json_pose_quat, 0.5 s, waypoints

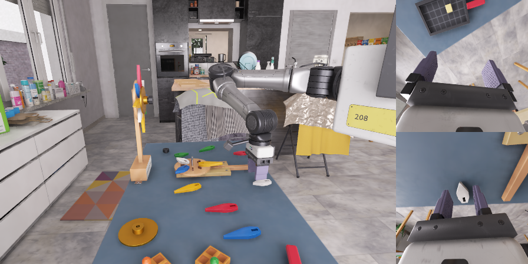R 338 -232 805, 1 0 -100, -35 -94 0, 44. L 488 236 1048, 10 -30 -95, -93 -37 1, 94. Base. Camera 857 248 1159, -49 -82 -30, -85 52 -1
{"right": {"position": [0.338, -0.232, 0.805], "rotation": [0.000, -0.984, 0.179, -0.005], "gripper": 0.044}, "left": {"position": [0.488, 0.236, 1.048], "rotation": [0.095, 0.817, -0.554, 0.128], "gripper": 0.094}, "base": [0.000, 0.000, 0.000]}

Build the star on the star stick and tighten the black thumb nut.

{"right": {"position": [0.336, -0.229, 0.801], "rotation": [0.002, -0.985, 0.173, 0.000]}, "left": {"position": [0.488, 0.235, 1.048], "rotation": [0.096, 0.817, -0.554, 0.128]}}
